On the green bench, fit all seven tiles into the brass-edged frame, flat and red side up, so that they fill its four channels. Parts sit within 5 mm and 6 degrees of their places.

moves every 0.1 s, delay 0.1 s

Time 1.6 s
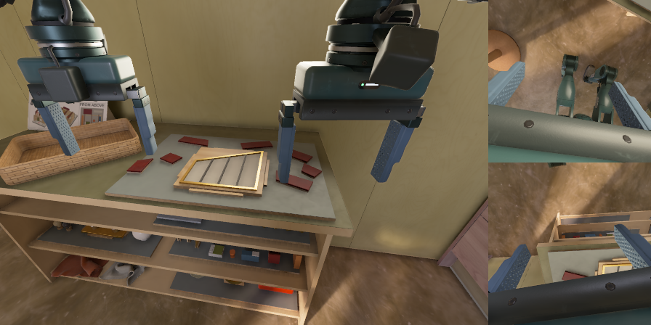C532 R531540302500600499400500499110e601497278 L453538318500600500600500501110e398497268

hold
B503501500
B512502499
B523505497
B535507496
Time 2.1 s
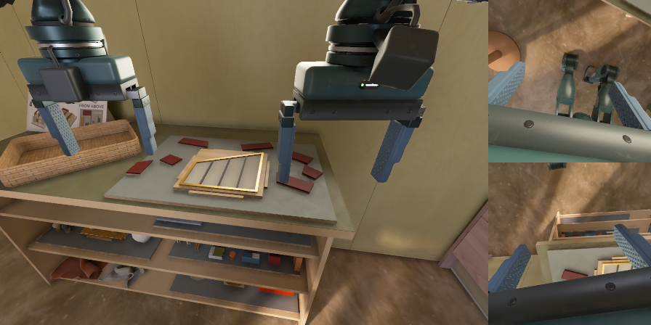C531 R531540302500600500400500499110e601497277 L452538318500600501600500501110e398497267

B544509495
B552510494
B558512493
B562513493
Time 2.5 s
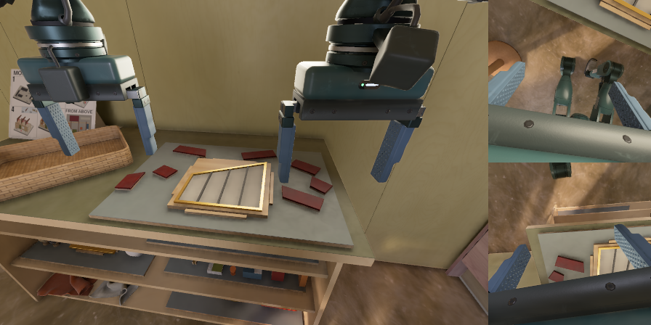C531 R531540302500600500400500499110e600497278 L452538318500600501600500501110e397497269

B563513493
B562512493
B558511493
B553510494
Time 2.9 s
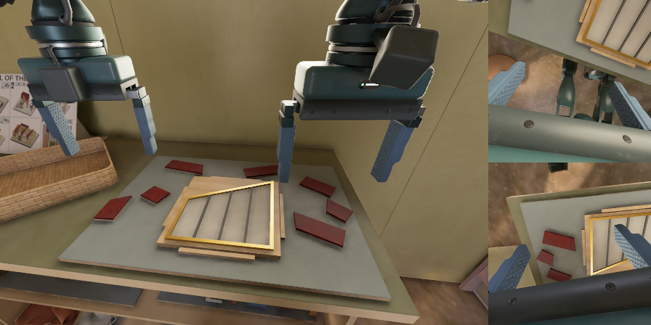C532 R531540302500600499400500499110e601497274 L453538318500600500600500501110e398497265

B546509495
B536508496
B526506497
B514503498
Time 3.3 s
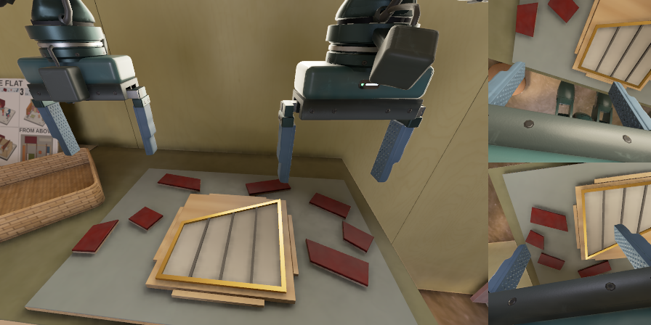C532 R531540302500600499400500499110e601497276 L453538318500600500600500501110e398497266

hold
hold
hold
hold
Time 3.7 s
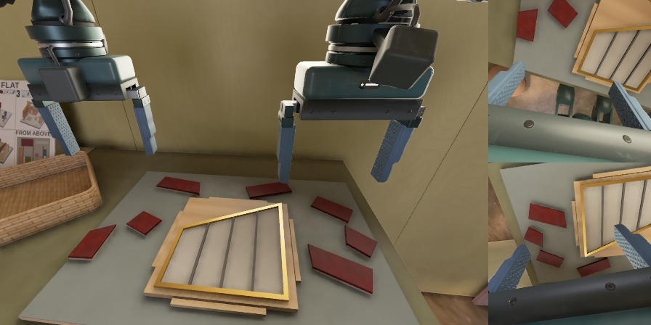C531 R531540302500600499400500499110e600497278 L453538318500600501600500501110e398497269

hold
hold
R499505507500504500460
R497512516500509500460
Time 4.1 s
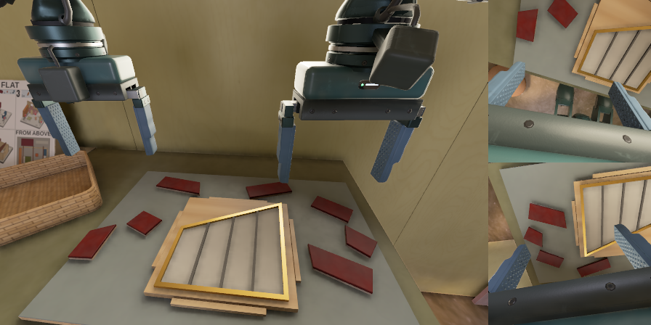C532 R531540302500600500400500500109e601497278 L453538318500600501600500501110e398497268

R496520526500516500460
R495527535500521500466
R493532541500525500500e485507516
R492535545500527500500e481507518
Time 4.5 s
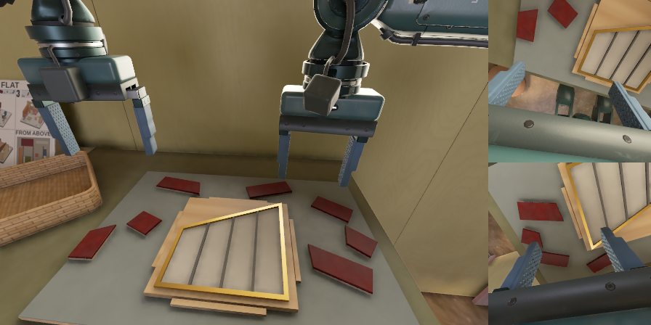C532 R529550315500600499404501526073e597500282 L452538318500600501600500501110e398497268

R492536547501529500500
R493536547501529500500
R493537548500529500500
R492536547500528500500
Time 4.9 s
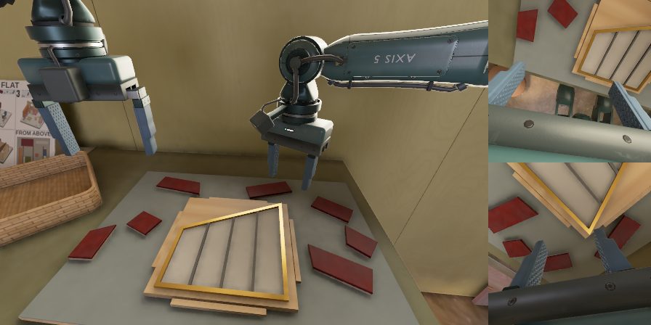C532 R526566335501600499424501565062e588505291 L453538318500600501600500501110e398497268

R492537547501529500500
R492536546501528500500e468522518
R493533543501526500500
R494527536501522500500
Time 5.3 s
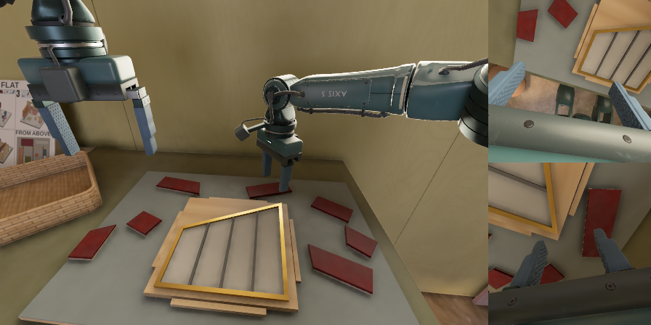C532 R523582356501600499458501591062e575514301 L453538318500600501600500501110e398497268

R496520525500516500500
R497512516500509501500
R498505508501504501500
hold
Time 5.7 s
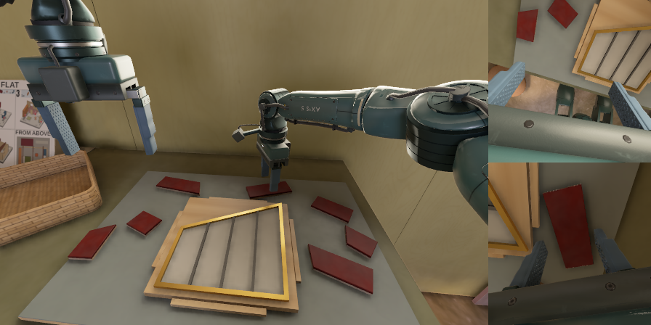C532 R522589365500600499477501597062e565523305 L453538318500600501600500501110e398497268

hold
hold
hold
R501506500
R502512501501500499500
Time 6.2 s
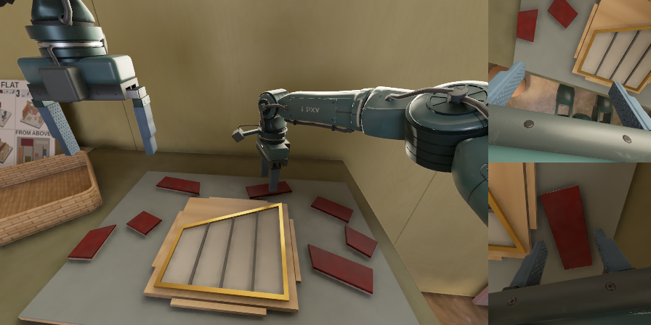C532 R521589366500600500478501597062e564524305 L453538318500600500600500501110e398497268

R502514501
R501512500
R501508500
R500504501
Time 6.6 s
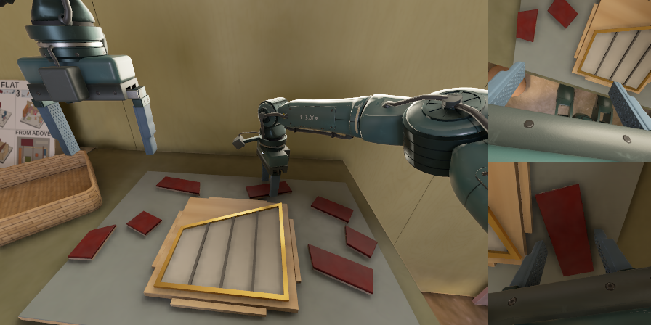C532 R522595366501600500478500597062e565526306 L453538318500600500600500501110e398497268

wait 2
R500500500
hold
R500500500500500500479
hold
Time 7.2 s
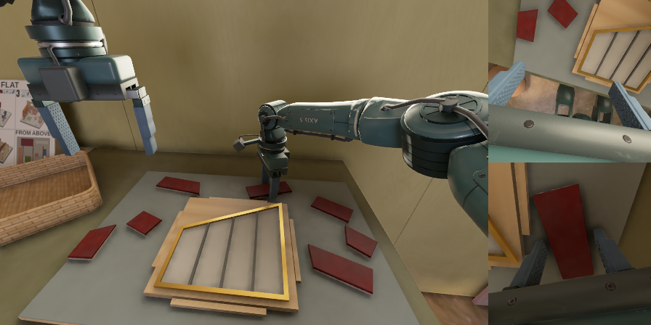C532 R522596366501600500477500597062e565527306 L452538318500600500600500501110e398497268

hold
hold
R500499500 L499501500500500500460
R500492500500500500492 L496507500500500500460
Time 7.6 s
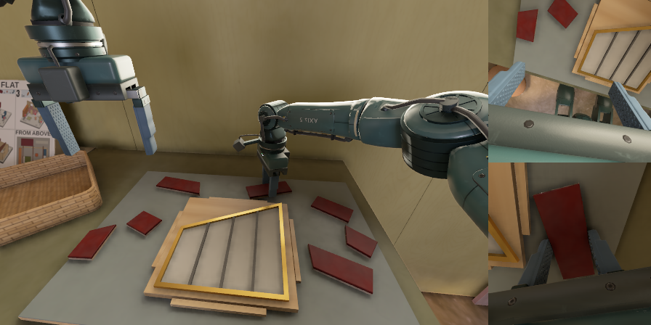C532 R522596366501600500477500597048e565527306 L453538318500600500600500501110e398497268

R500484498500499500500 L492514501500501500460
R499477491500494500500 L485523501500501500466
R498475480500488500500 L480532501500501500500
R496480467500479500500 L476539501500501500500e481520494
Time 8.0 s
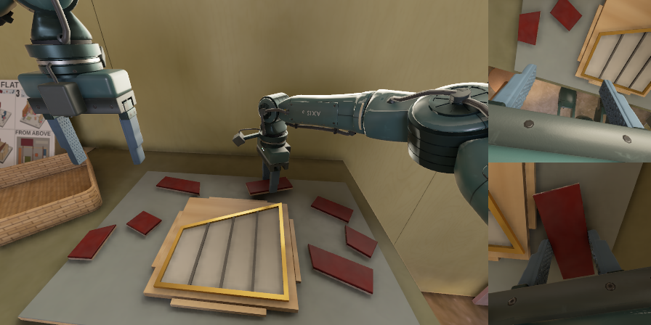C532 R522590364501600500474500596048e566523305 L449544318500600501600500500078e394501268

R495488455500472500500e526478488 L474541502500501500500e481520492
R495494445500466500500e527480487 L472543502500502500500e481523493
R494498441499463500500e525486488 L473543502e482523493
R493501439499461500500e521491490 L473543502500502500500e484525493
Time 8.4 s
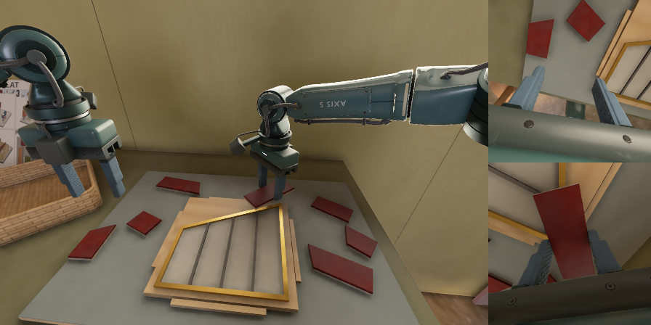C532 R520585346501600501438500578048e577514300 L437562319500600500600500498062e385510265

R494503440499462500500e516494491 L474542502e484529494
R494506445499465500500e511497494 L476538501500501500500e487527494
R495507452499470500500e507499497 L479533501500501501500
R497507467499479500500e503500499 L486523502
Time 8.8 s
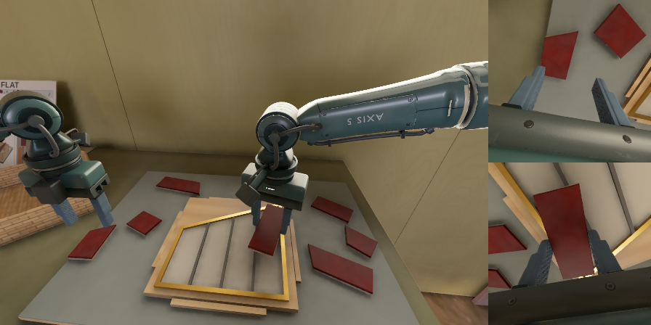C532 R517586320501600501405500532048e585510296 L426581320501600500600499496062e379522262

R498507480500487500500 L492513501e496511498
R499504490500494500500 L496506500e497508498
hold
R500499501499500500500
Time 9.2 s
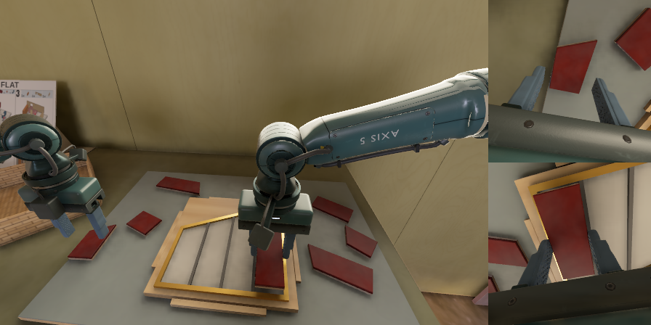C532 R516589309501600500401501510048e586510296 L422588321500600500600500495062e377527261

hold
hold
hold
hold
R500503500 L500506501500501499500
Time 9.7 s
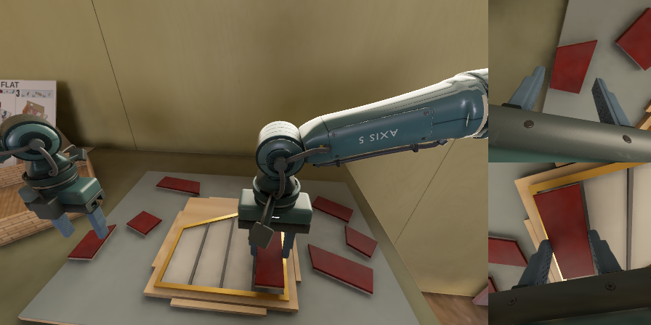C532 R516589309501600500401501510048e586511296 L422588321500600500600500495062e377526261

R500506500 L500513502
R500507500 L500515502
R500506500 L500512500501500500500
R500505500 L500507500
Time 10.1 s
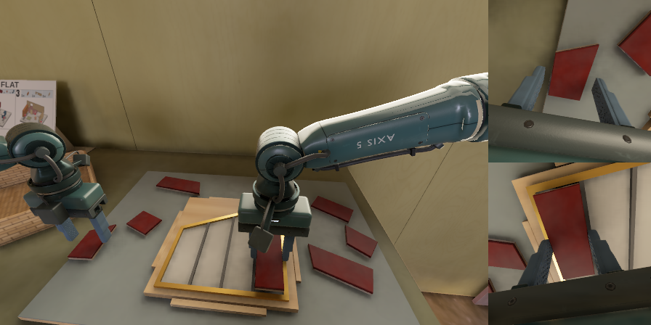C532 R516591309501600499401501510048e585512296 L422592321500600500600500495062e377528262

R500504500 L500504500
hold
R500500500
hold
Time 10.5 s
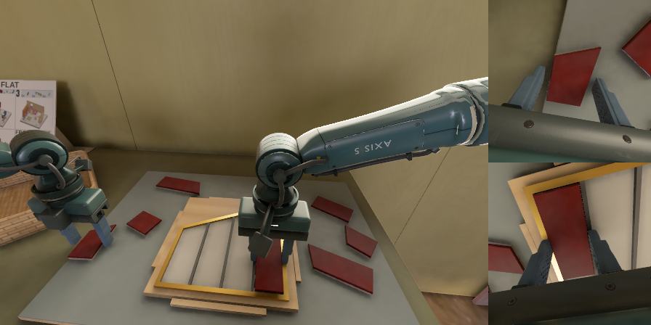C532 R516593309501600500401501510048e585513297 L422594321500600501600500495062e377529262

hold
R500501500500500500515 L500500500500500500478
hold
hold
hold
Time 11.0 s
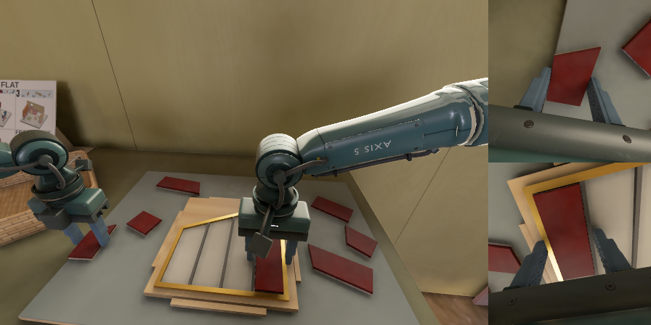C532 R516593310501600500401501510063e585513297 L422594321500600501600500495048e377529262

hold
L500500500500500500492
R500495500 L500496500
R500488500 L500488500
R503482500500504500500 L505480501
